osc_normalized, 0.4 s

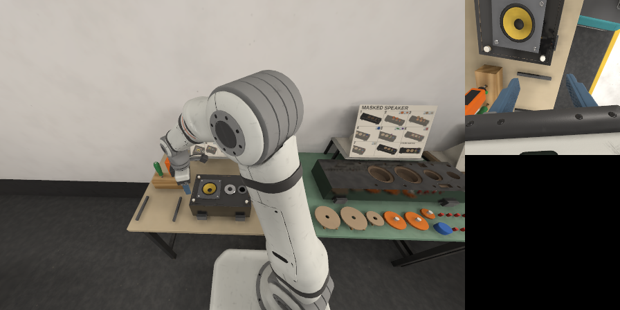R 385 357 268, 1 1 -100, -97 -26 -1, 70. Base. Head 2 44. Camera 5 153 816, 72 3 -70, 4 -100 0

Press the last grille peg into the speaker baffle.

done
